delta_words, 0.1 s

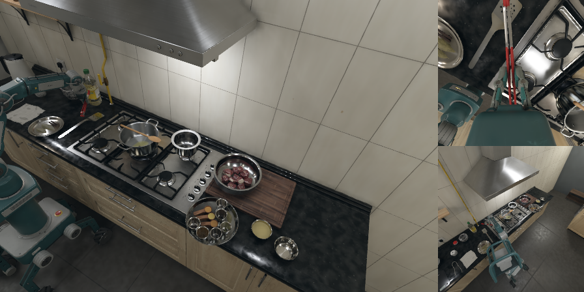R -759 934 1294, -6 97 25, 98 0 20, 11. Base. Camera 2038, 6 69 72, 100 -9 0

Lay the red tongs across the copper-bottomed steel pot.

R left 1 away 1 close 5 B500487500
